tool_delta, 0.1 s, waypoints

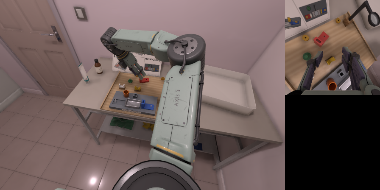R -24 453 579, 47 88 10, 66 -27 -70, 54. Camera 568, 0 74 67, 100 0 0

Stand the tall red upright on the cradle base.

R525459507486526567500
